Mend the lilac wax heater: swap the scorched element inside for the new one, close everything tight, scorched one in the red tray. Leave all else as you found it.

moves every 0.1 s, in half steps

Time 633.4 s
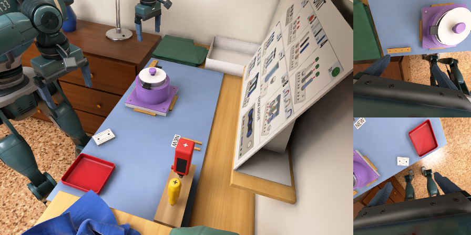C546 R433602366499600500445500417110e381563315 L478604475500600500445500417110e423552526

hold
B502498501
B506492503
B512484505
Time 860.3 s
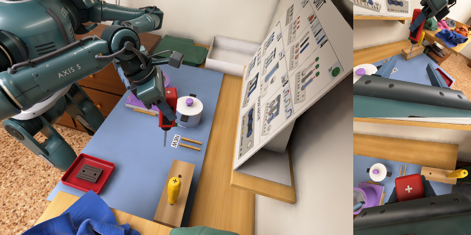C546 R504597351549587507515500401042e417562304 L481602385545536419413500451080e481595500

R462494571500466500500
R462494571500464500500
R462494569500464500500
R464494564500468500500
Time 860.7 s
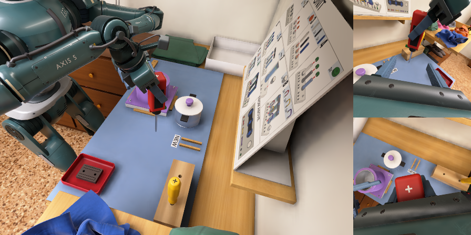C546 R496596367546587520540500408042e418562304 L481601385545536419413500451080e481595500

R478496540500480500500
R493498512
hold
hold
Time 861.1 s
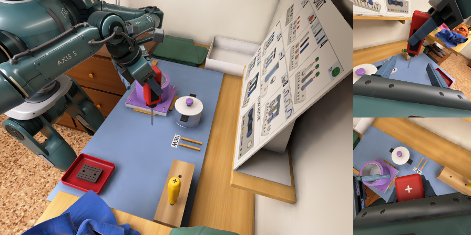C546 R493596372544587524548500413042e419562305 L481602385545536419413500451080e481595500

R500498500 L519514465
L539528433
L542534421
L535532432e507512444
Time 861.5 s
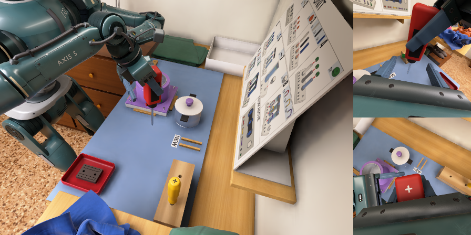C546 R493596372544587524548500412042e419562305 L488606374545536419413500451080e483599490

L513518457
R498498501 L491504477
L480500487
L478500490
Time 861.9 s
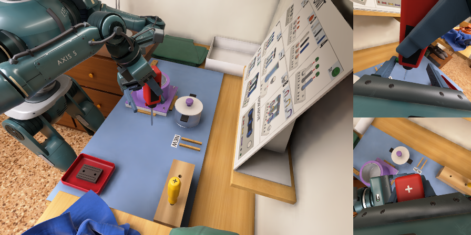C546 R493596372544587524548500412042e419562305 L489609368546536419413500451080e483600483

L483500492
L495498504
R502498501502500499500 L492488531500502500500
L488476562
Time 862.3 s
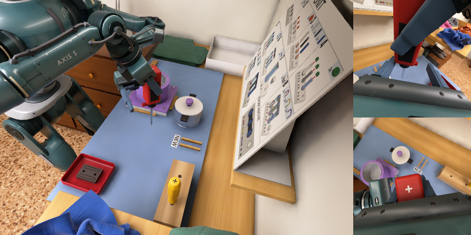C546 R493596372543587524548500412042e419562305 L486608369545536418412500452080e483600484

R500498500 L484470575
L483470578501498502497e491472569
L498488582509492510500
R495498505 L519508588516486520500
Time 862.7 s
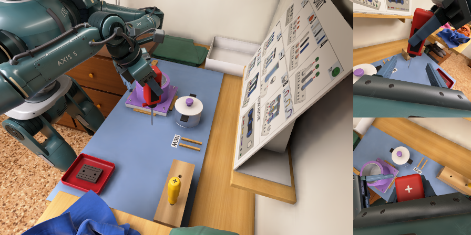C546 R493596372544587524548500412042e419562305 L483603386546540420414499450077e481594500

R478504540500504500500 L528518592520482526500
R459508574499506498500e519478522 L531518593520482527500
R449512590499508498500e525470530 L529516594520482526500
R449512590502508499500 L528518592522482525500
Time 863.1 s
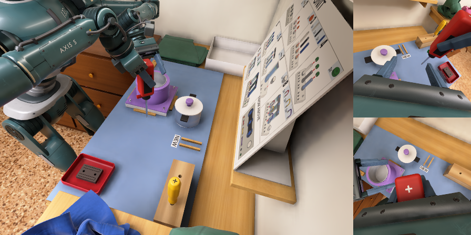C546 R486598385545586522544499410042e422558309 L489607406546559434422491438077e475588515

R449512590502508499500 L526518590522482525500e468472555
R449512590502508499500 L526516592522482525500e465472554
R449512590502508499500 L527516594520482526500
R449512590502508499500 L526516592520482526500
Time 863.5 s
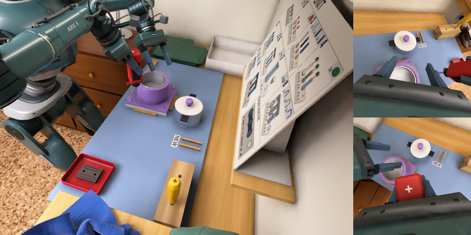C546 R475601404547586520539500408042e431552320 L495610426541577450433488426077e468583527

R449514590502508499500 L526518592522482525500
R451516585502508499500 L524516593522482527500
R466528556 L524516593522482527500
R484538525e517504530 L524514593522482525500
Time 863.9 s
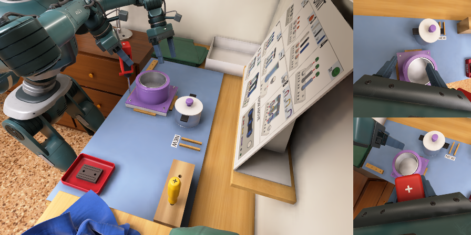C546 R465605421549585517534500406042e440548337 L501614446530590468446488416077e462581533

R497528505 L524514591522482525500
L522514591522480525500
L522514591520480526500
L522514591520482526500
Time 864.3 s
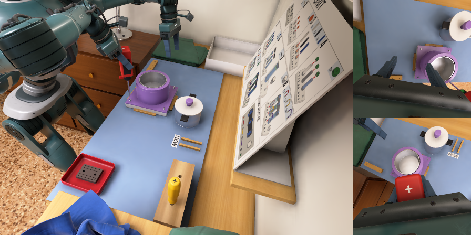C546 R465609421549585518534500406042e441549338 L506617466515598486461493408077e459581536

L522514591522482525500
L520510586521484521500
Re500502500 L513506552512490513500e502492499
L505502517
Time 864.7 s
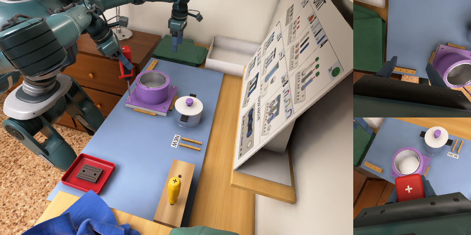C546 R465609421549585518534500406042e441549338 L510619483500600499472499404077e459580536

hold
L499500498502500499500
hold
hold
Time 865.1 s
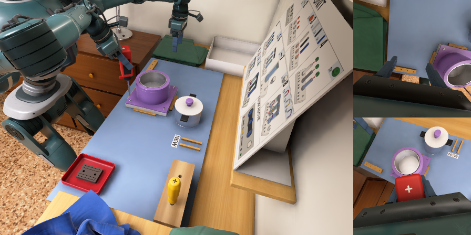C546 R465609421549585518534500406042e441550338 L510619483500600500472500404077e459580536

hold
hold
R499498502
hold
hold
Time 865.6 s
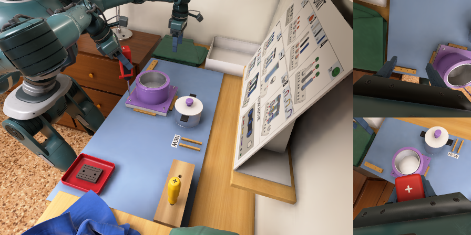C546 R465609422549585518534500406042e441550338 L510619483500600500472500404077e459580535

hold
R499510498
R497518497
R498520499
